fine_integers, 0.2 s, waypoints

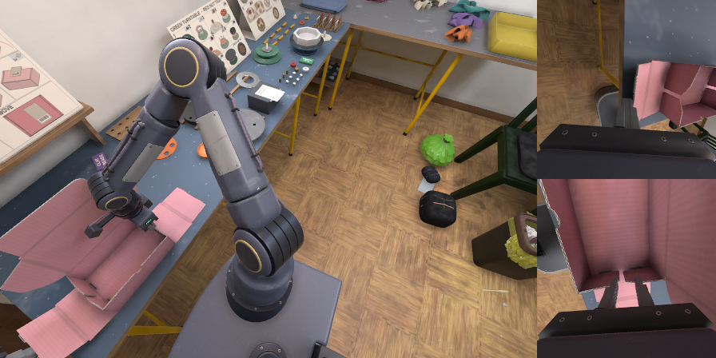R 443 -157 79, 13 -2 -99, 98 -14 13, 30. L 484 207 63, -5 -40 -91, -12 -91 41, 0. Base. Head -66 57. Camera 0 -63 730, 22 -50 -84, -91 -41 0
44266,-15701,7947,22921,19953,1245,2962,48409,20698,6298,27187,-1749,-397,0,0,0,0,-11505,9931

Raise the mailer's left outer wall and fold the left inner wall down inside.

43746,-15824,6524,23053,20115,1002,3328,48247,18715,9559,26454,-1711,-386,0,-3,-1,2,-11499,9931
